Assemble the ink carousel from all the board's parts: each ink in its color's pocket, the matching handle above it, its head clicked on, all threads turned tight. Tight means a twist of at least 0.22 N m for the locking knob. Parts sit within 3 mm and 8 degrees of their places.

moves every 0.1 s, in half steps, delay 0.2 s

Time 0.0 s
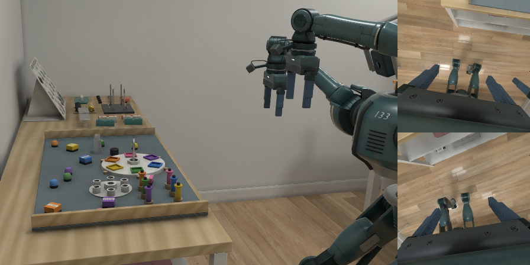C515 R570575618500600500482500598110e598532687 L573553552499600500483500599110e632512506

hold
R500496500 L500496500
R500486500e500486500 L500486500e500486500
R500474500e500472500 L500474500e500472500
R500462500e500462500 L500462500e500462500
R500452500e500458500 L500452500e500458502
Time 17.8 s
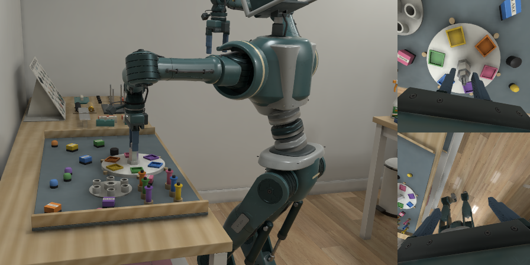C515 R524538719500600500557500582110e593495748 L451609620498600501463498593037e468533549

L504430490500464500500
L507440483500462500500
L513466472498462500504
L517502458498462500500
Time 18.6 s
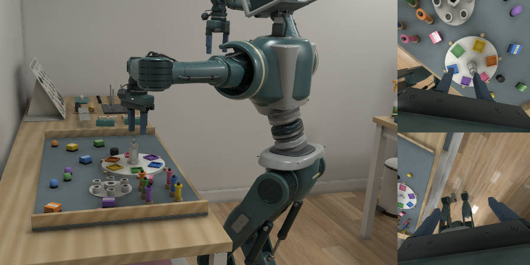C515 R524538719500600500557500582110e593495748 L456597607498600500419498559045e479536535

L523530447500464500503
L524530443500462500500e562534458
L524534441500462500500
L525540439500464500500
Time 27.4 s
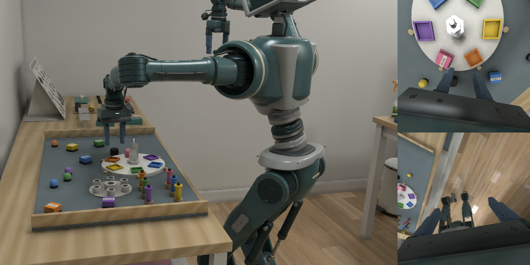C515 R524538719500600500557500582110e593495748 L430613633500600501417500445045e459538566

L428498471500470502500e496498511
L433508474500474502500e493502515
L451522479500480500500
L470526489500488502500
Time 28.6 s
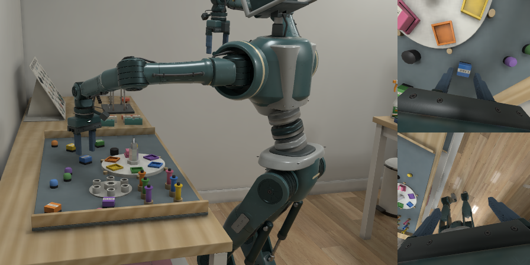C515 R524538719500600500557500582110e593495748 L408619624499600501440500420048e458541571

L498530500
L498528500
L500522500500500498500
L500512500
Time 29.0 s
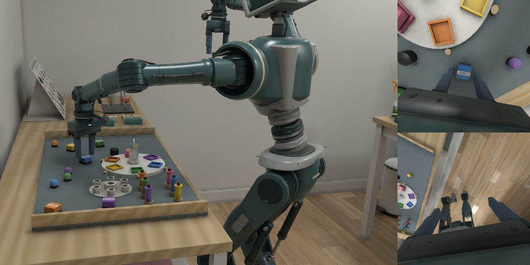C515 R524538719500600500557500582110e593495748 L408623624499600501440500420048e457543572

hold
hold
L500500500500500500474
hold
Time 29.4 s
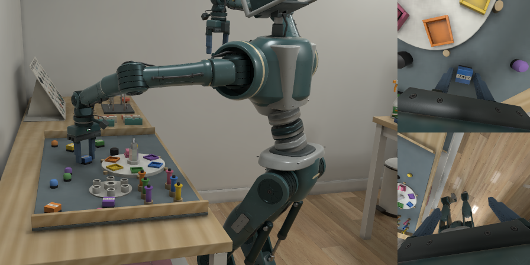C515 R524538719500600500557500582110e593495748 L408626624500600501440501420048e457545573

hold
hold
hold
hold
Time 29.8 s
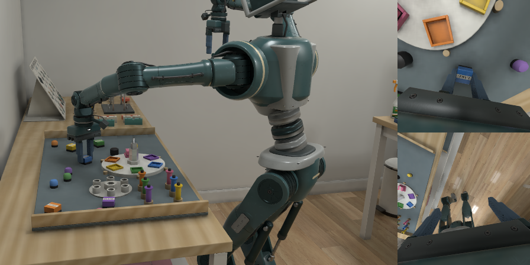C515 R524538719500600500557500582110e593495748 L408626624500600501440501420031e457545573

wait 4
L500488498500498500500
L504474499
L513460498500498502500
L521448498500496502500
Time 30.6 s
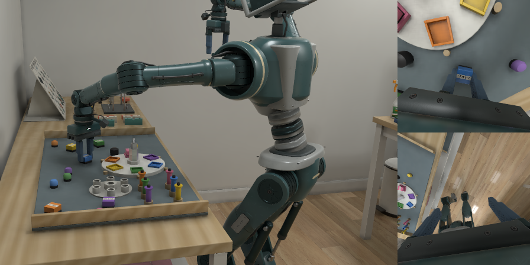C515 R524538719500600500557500582110e593495748 L408624623500600501441501419031e457544572

L539440495500492500500
L556436492498490498500
L571436488498490498500
L579440487500488500500
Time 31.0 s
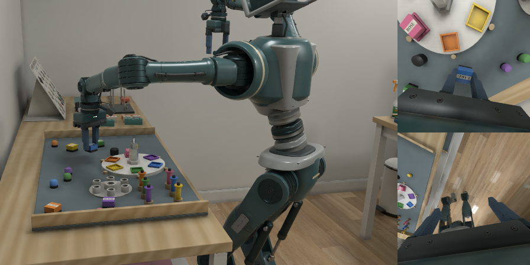C515 R524538719500600500557500582110e593495748 L417611622499600500445500416031e460538563

L583446488500486500500
L588452487500486498500
L590456487500484498500
L591460487500484498500e525490462
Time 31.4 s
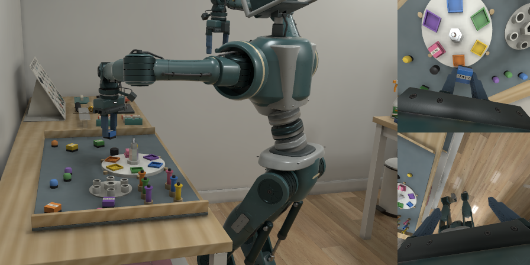C515 R524538719500600500557500582110e593495748 L435599620499600501454500411031e466535551

L596472486498486498500
L598488485498486498500
L592518486500486498500
L579548487500486498500
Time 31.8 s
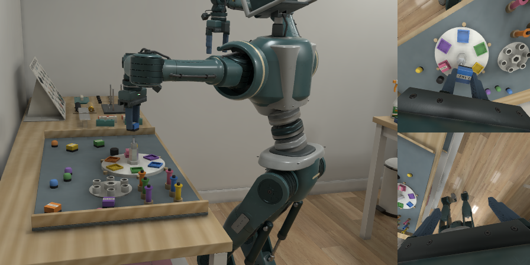C515 R524538719500600500557500582110e593495748 L456593617499600500464500407031e471534543

L559574490500488498500
L538586494500490500500
L521580498500492500500
L511566498500494500500
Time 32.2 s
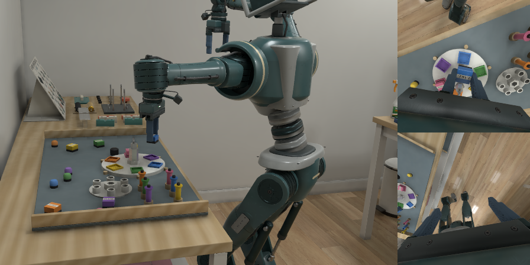C515 R524538719500600500557500582110e593495748 L468605615499600500472500404031e473537541

L502548498
L500534500e490498508
L500520500e495496505
L500508500
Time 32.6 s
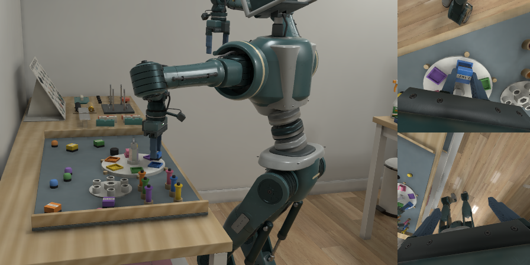C515 R524538719500600500557500582110e593495748 L470618615499600500476500403031e472540543

L500504500
hold
hold
hold
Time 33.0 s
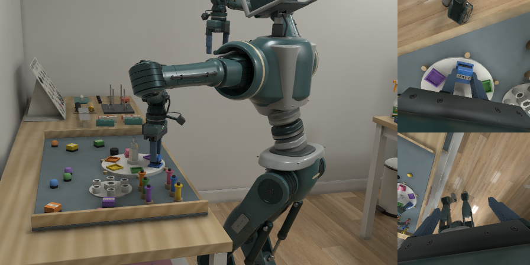C515 R524538719500600500557500582110e593495748 L470620615499600500476500403031e471540544

hold
L500502500
L498504500500498500500
L498508500
L498508502
L500508502
L500508500
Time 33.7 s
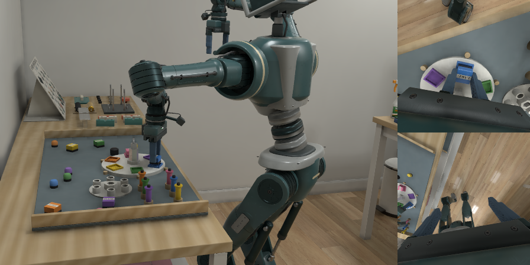C515 R524538719500600500557500582110e593495748 L470621615499600500477500403031e470540545

L500510498
L500500500
L500500498
hold
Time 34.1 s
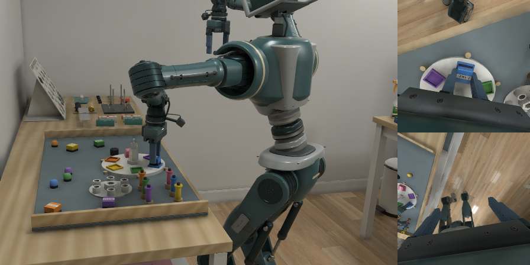C515 R524538719500600500557500582110e593495748 L470622615498600501476501403031e470541545

hold
hold
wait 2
L502500498
L504500499
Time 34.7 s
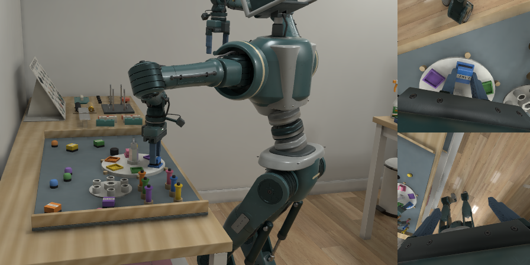C515 R524538719500600500557500582110e593495748 L470622615499600500477500403031e470541545

L502502498
L502502498
L502504498
L502504500500500498500
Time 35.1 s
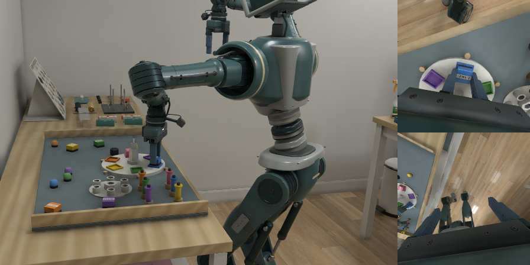C515 R524538719500600500557500582110e593495748 L470622615499600500477500403031e471541544

L502508500
L502508500
L502506498
hold
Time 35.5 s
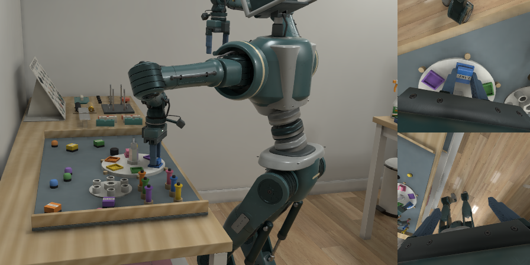C515 R524538719500600500557500582110e593495748 L470623615499600501476500403031e470541545

hold
L500500500500500500500
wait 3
L500500500500500500510
hold
hold
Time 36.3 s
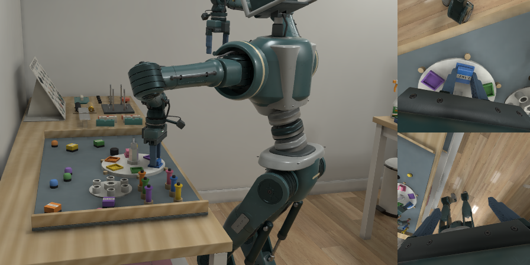C515 R524538719500600500557500582110e593495748 L470623615499600501476501403037e470541545

hold
L500498500
L500488500
L500474498
L497456493
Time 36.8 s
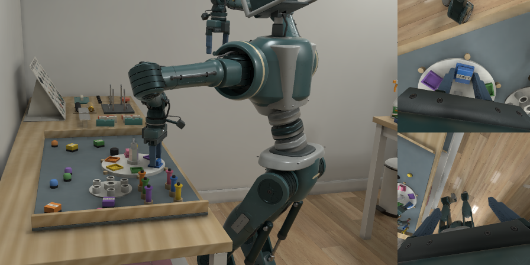C515 R524538719500600500557500582110e593495748 L470623615499600501476501403041e470541545

L490442486500500500503
L472452461
L456472436
L447490422500502498500
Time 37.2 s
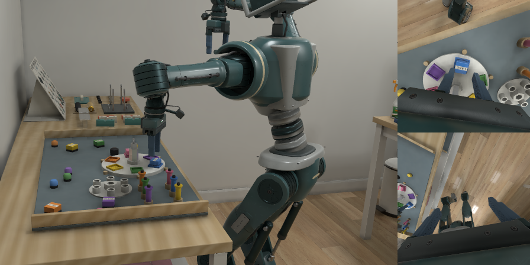C515 R524538720500600500557500582110e593495748 L467612611499600501476501403044e476539537

L445500417
L444504415
L443504417
L441504417498502500503e538510478
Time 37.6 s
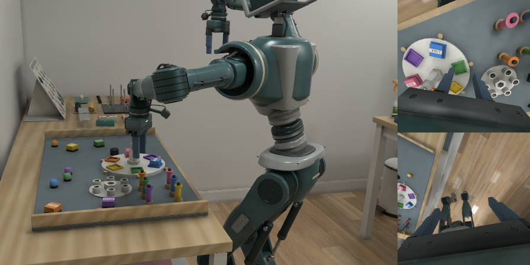C515 R524538719500600500557500582110e593495748 L457611595500600501476501403044e487540528

L441506417
L443506417500502502500
L444504415500502502500
L444502415
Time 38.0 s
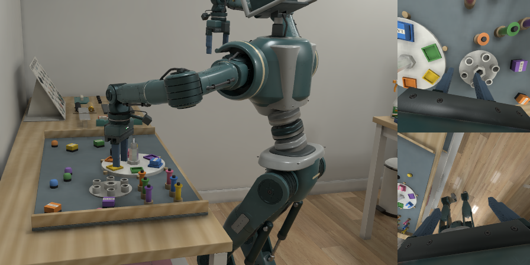C515 R524538719500600500557500582110e593495748 L445612576500600501475501403047e495542523

L444504415
L443504417500502500500
L443504419e488504508
L443504417498502502500
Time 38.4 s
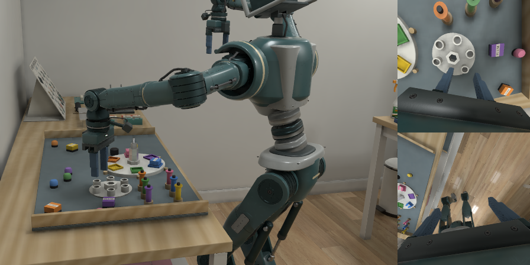C515 R524538719500600500557500582110e593495748 L431613554500600501474501404047e497541522

L443504417498502502500
L441504417
L443504417
L453508431
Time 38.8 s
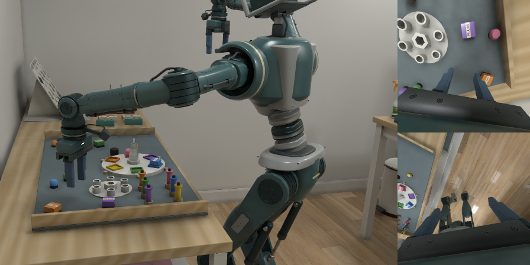C515 R524538719500600500557500582110e593495748 L419614536500600501472501404047e491541525

L466514449
L480520472
L492522488
L498516498
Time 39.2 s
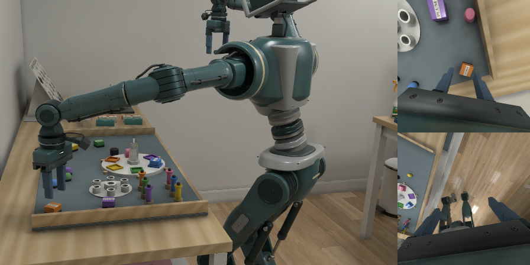C515 R524538719500600500557500582110e593495748 L412617524500600501472500404047e483541531

L500510500
hold
L500502500500502500500
hold
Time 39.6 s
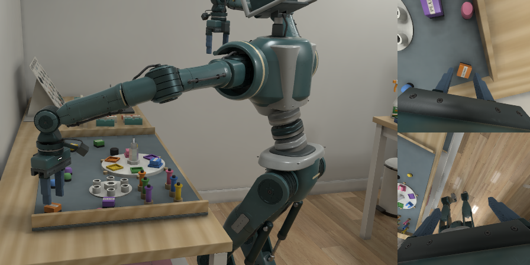C515 R524538719500600500557500582110e593495748 L411619524500600500472500404047e482541532

hold
hold
hold
L500500502
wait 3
L496510499500504500500
L494518499500508500500
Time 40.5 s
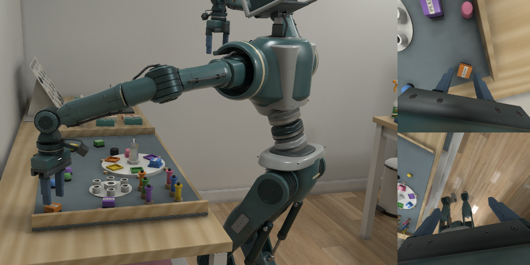C515 R524538719500600500557500582110e593495748 L411619524500600500472500404047e482541532

L496524499500508500500
L498526498
L500520498
L498512500
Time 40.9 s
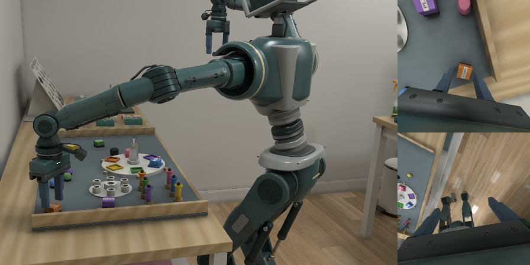C515 R524538719500600500557500582110e593495748 L410623524500600500467500406047e480542534

L500506502
L500502500
hold
L500500500500500500475
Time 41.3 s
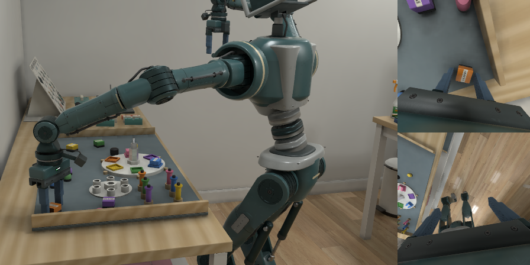C515 R524538719500600500557500582110e593495748 L410626524500600500467500406047e479542535

hold
hold
hold
hold
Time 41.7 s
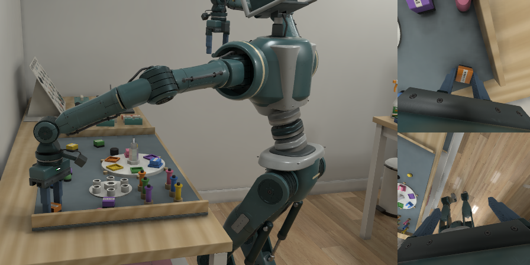C515 R524538719500600500557500582110e593495748 L410626524500600500467500406032e479542535

hold
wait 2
L501490506
L504482515
L508478534
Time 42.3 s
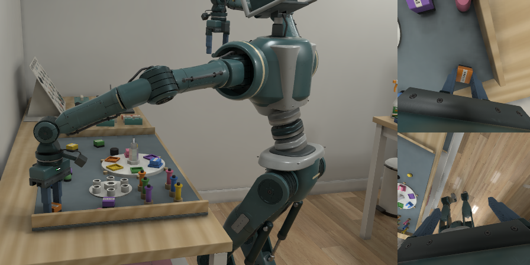C515 R524538719500600500557500582110e593495748 L410625524500600500467500406031e480542534

L511482551
L514482569500498500500
L520484583
L523486591500498500500
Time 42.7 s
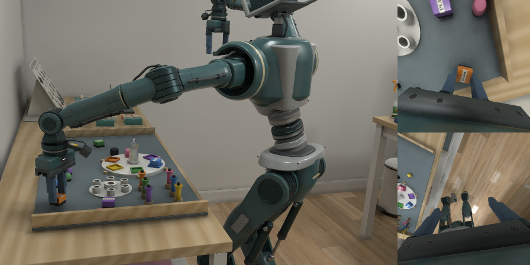C515 R524538719500600500557500582110e593495748 L412621535499600500468500405031e484541531

L522488595
L522490597500496498500
L524492597
L524492597502496500500
